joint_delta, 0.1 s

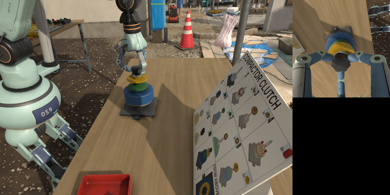R joints -13 20 90 -3 60 -130, 492 115 172, 1 0 -100, -81 58 -1, 39, tips 0 -29 133, 22 13 133, -24 14 133. Torso joints 216. Base. Camera 837 -500 480, -38 76 -52, 91 42 -6

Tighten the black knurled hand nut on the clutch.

R500500500500500520482t500507497i490494493m514492492 B500500500
